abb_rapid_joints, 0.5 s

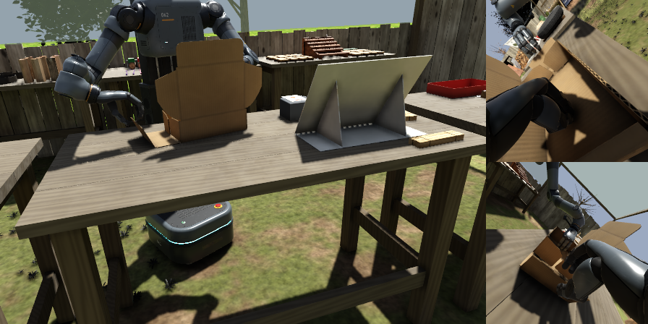R joints -7 40 27 97 103 -99 -83, 415 -405 944, 18 38 -91, 19 89 41, 31, tips 17 23 123, 26 70 124, 6 71 125, -15 71 121. L joints 36 20 -53 95 60 -64 -45, 484 -94 869, 14 -4 -99, 20 98 -1, 0, tips 16 -40 122, 24 -51 123, 6 -50 124, -13 -56 121. Torso joints 731. Base. Camera 1544 -858 1249, -70 59 -39, 66 75 -4
T_ROB_R: MoveAbsJ [-7.0,39.8,27.1,96.7,102.8,-98.7,-82.6], vmax, fine, tool0;
T_ROB_R: g_MoveTo 31.1;
T_ROB_R: Set_thumb [17.0,23.1,123.2];
T_ROB_R: Set_index [25.6,70.1,124.4];
T_ROB_R: Set_middle [5.6,71.3,124.5];
T_ROB_R: Set_ring [-14.7,70.6,120.7];
T_ROB_L: MoveAbsJ [35.8,20.3,-53.0,94.7,60.4,-63.6,-45.2], vmax, fine, tool0;
T_ROB_L: g_MoveTo 0.0;
T_ROB_L: Set_thumb [15.8,-39.8,122.4];
T_ROB_L: Set_index [23.8,-50.6,123.5];
T_ROB_L: Set_middle [5.6,-50.5,124.3];
T_ROB_L: Set_ring [-13.4,-55.8,120.5];
Set_torso [730.7];
Set_base [0.0,0.0,0.0];

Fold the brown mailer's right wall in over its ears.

T_ROB_R: MoveAbsJ [-6.8,37.6,23.9,95.4,99.7,-96.4,-85.3], vmax, fine, tool0;
T_ROB_R: g_MoveTo 20.0;
T_ROB_R: Set_thumb [17.0,29.1,123.4];
T_ROB_R: Set_index [25.5,64.9,124.4];
T_ROB_R: Set_middle [5.6,65.1,124.5];
T_ROB_R: Set_ring [-14.4,63.7,120.7];
T_ROB_L: MoveAbsJ [35.6,20.3,-53.5,93.6,60.2,-63.4,-45.9], vmax, fine, tool0;
T_ROB_L: Set_thumb [16.6,-42.0,121.7];
T_ROB_L: Set_index [23.8,-52.5,123.7];
T_ROB_L: Set_middle [5.6,-49.7,124.0];
T_ROB_L: Set_ring [-13.5,-56.4,120.6];
